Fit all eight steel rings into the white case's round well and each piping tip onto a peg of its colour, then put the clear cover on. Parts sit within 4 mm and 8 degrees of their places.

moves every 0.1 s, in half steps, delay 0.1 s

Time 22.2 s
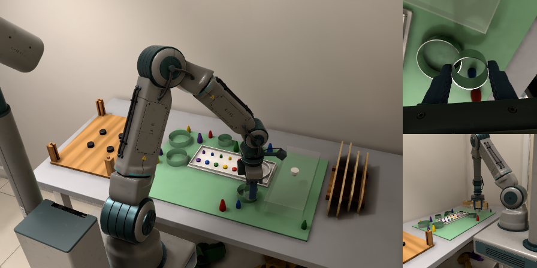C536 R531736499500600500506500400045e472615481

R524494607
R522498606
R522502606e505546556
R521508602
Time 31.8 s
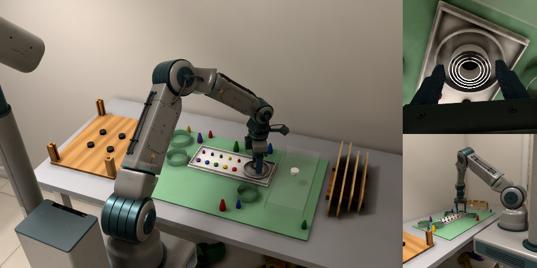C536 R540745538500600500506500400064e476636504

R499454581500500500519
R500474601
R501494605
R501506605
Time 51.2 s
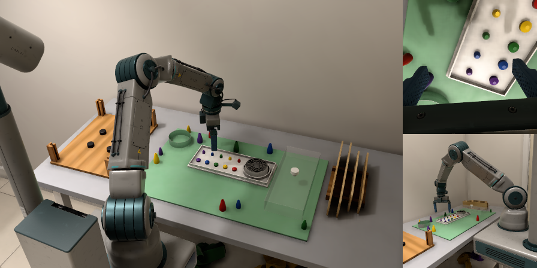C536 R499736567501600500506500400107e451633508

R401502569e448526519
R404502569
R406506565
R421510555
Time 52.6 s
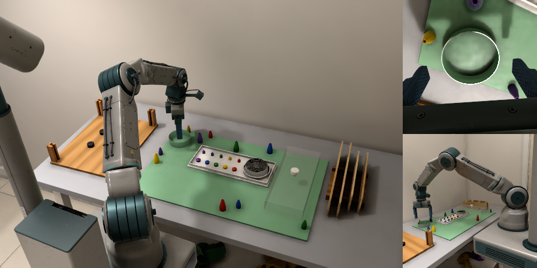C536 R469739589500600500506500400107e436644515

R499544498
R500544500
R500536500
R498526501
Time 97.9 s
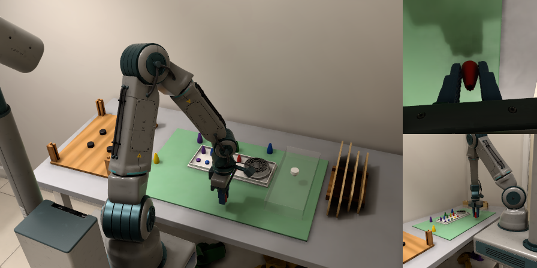C536 R509746498500600500463500407021e461614484

R528484609e485534551
R531494610e497540557
R531500610
R528506606
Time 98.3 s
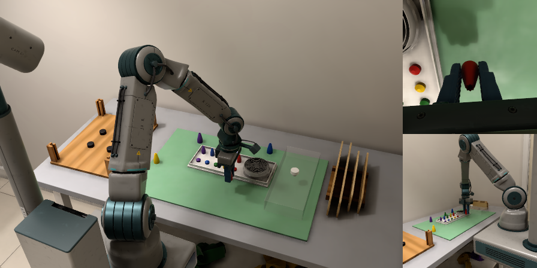C536 R515741522500600499463499407021e458620494

R523510597
R519514573
R513516544
R505512519
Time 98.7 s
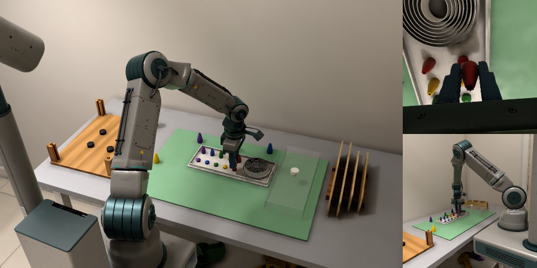C536 R520744539500600499463499407021e459630504

hold
R500500500
hold
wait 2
R500512500
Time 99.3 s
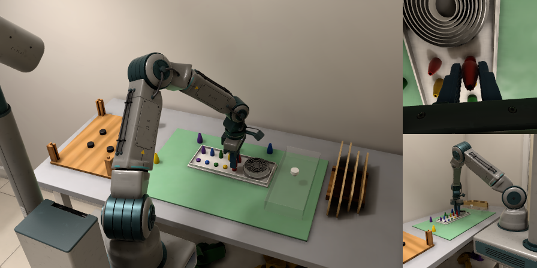C536 R520745540500600500463500407021e460632505

R502524499
R502528499
R499522498
R499514498
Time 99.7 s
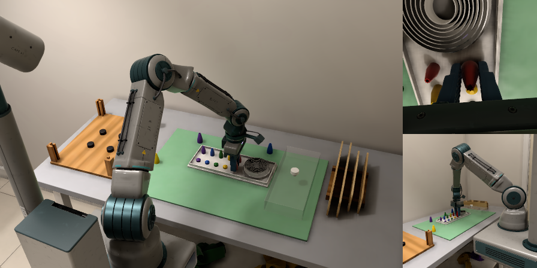C536 R521748540500600500463500407021e461633507

hold
hold
R500500500502500499510
R500500500502500499507
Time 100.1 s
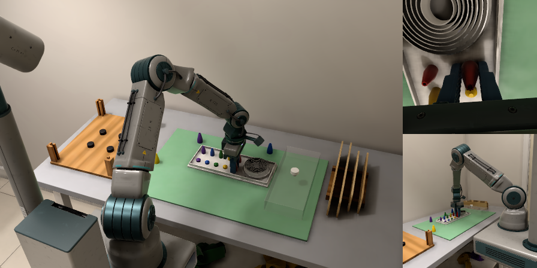C536 R520750540500600500463500407021e462634507

hold
hold
R500496500
R500476500
R498450501
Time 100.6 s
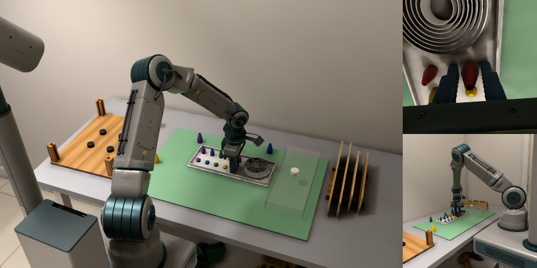C536 R520750540500600501463501407028e462634507

R490422503
R475412505
R441434513e443464472
R407466519
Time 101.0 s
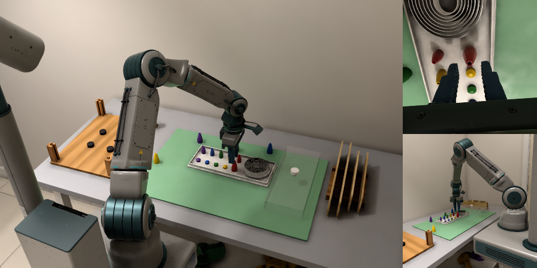C536 R519739541500600501463501407028e457627501

R385490527
R384496526497500500514
R385498524
R384500526
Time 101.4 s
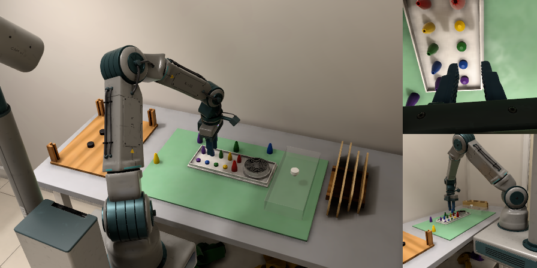C536 R498732546500600500463501407036e443622498

R384502526
R387502526
R387502526
R387504526
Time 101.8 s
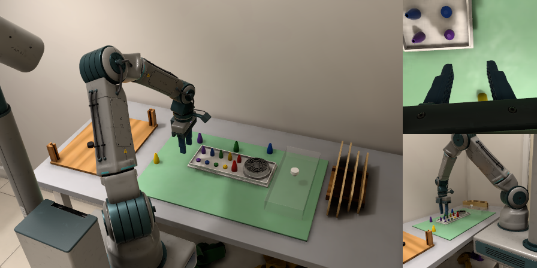C536 R475732551501600500463500407042e431621494

R388514525e442514493
R400522523e446520500
R435530515
R469532507
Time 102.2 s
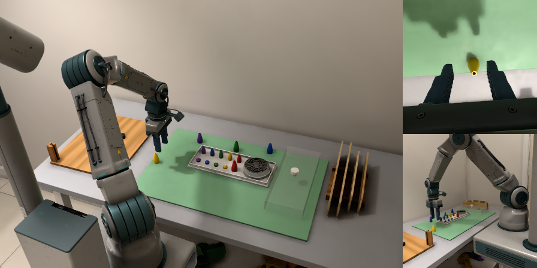C536 R452734556501600500463500407042e420624493

R494522502
hold
R500500500
hold
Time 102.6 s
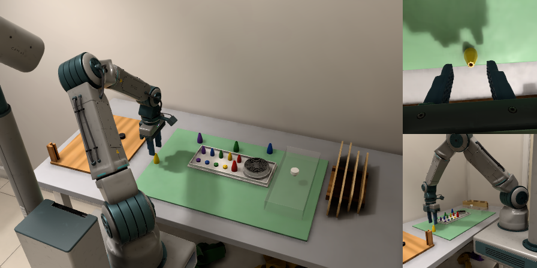C536 R448739557500600500463500407042e418626495

hold
R500516500
R499534498
R499552498
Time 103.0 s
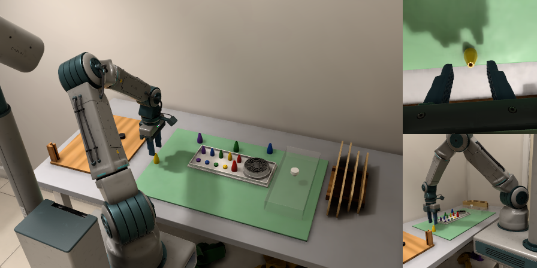C536 R448740557500600500463500407042e418626495

R500556500
R502546499
R502530499
R499514498
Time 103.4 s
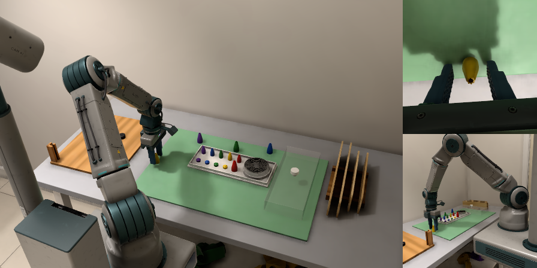C536 R448749557500600500463500407042e418631500

hold
hold
R502500499500500500460
R500500500500500500460
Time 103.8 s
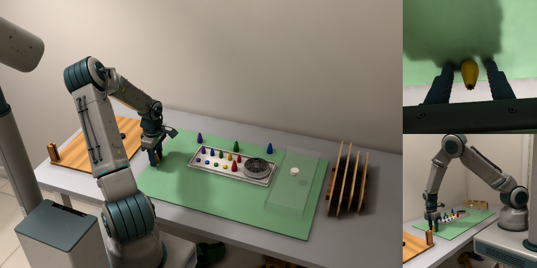C536 R448752557500600500463500407042e418632501

R500500500500500500460
R500498500500500500490
R502496499500500500490
R503482500500500500490
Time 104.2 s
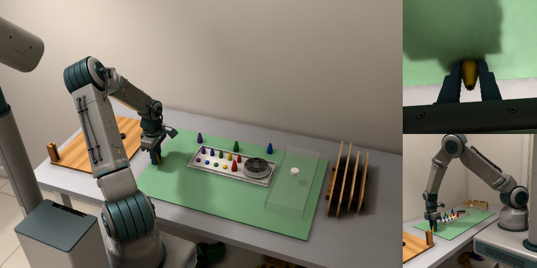C536 R448752557500600500463500407021e418632501

R512466498
R539456494
R570456484
R594466482
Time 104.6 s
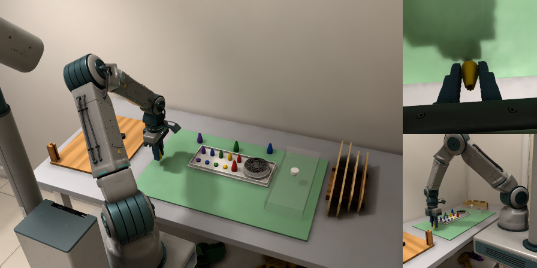C536 R453745556500600500463500407021e420629499

R601478481
R604492479e551496512
R604498479e553502514
R604500479e554504515
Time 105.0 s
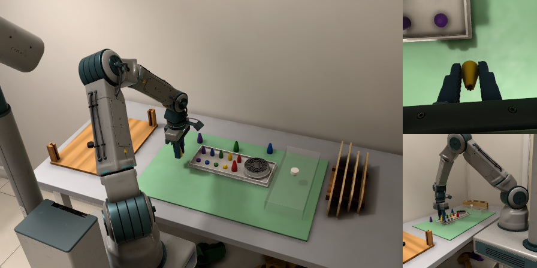C536 R473741552500600500463500407021e430626499

R606500480e558506514
R606500480e560508516
R606502480e560510516
R600506480e560514516
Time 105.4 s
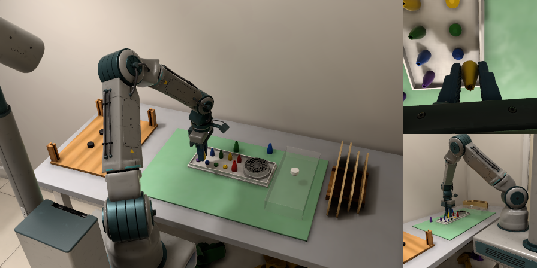C536 R495741548500600500463500407021e442627502

R590510483e557516515
R567514487e541516513
R541514493e527514511
R517510496e512508505
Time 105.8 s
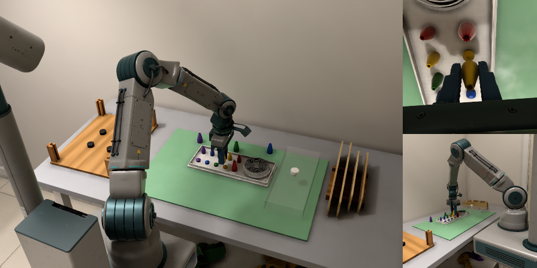C536 R511744544500600499463500407021e453630505

Re504502502
hold
hold
R500514500
R500526500
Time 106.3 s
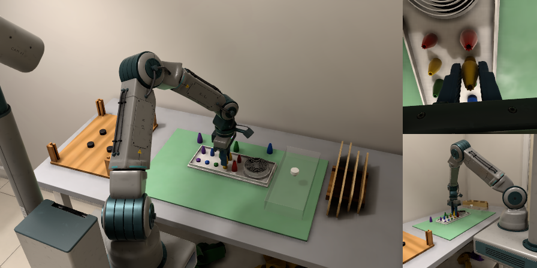C536 R512744544500600500463500407021e455631506

R500530500
R500522500
R499512498
hold
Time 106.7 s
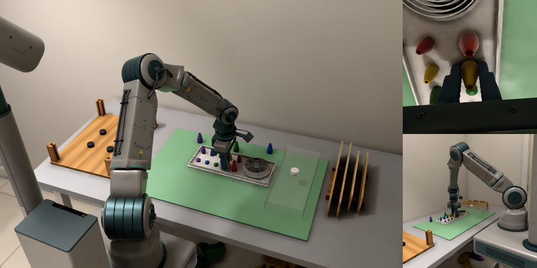C536 R512749544500600500463500407021e456633507

R500500500
hold
hold
R500500500500500500510
R500500500500500500507
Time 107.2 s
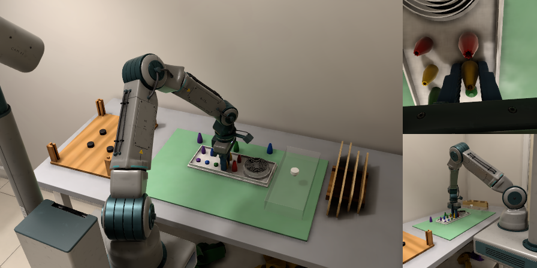C536 R512750544500600500463500407022e456634508

hold
hold
R500490500
R500470500
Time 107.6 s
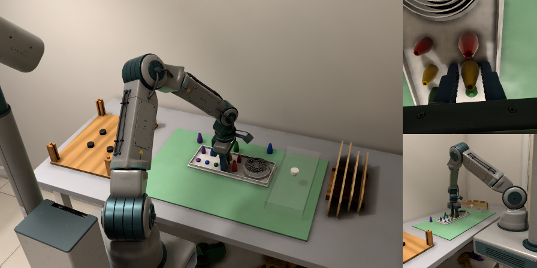C536 R512750544500600500463500407028e456634508

R500442500
R501416502
R509418521
R525444555
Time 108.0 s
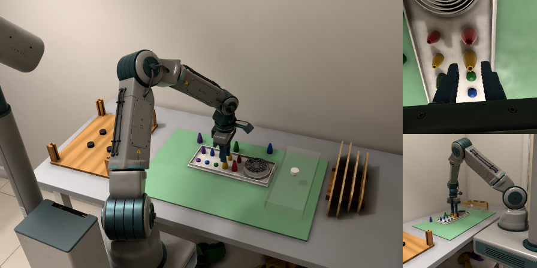C536 R512737544500600500463500407028e454629503

R536476584500500500503
R542494598
R539506592e535570552
R537520583e535574549
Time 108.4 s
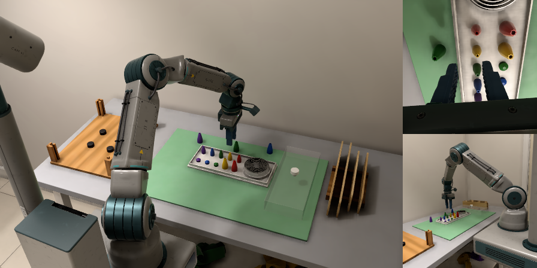C536 R519732561500600500463500407031e457634508

R527532564
R515534534
R505526509
R500514500
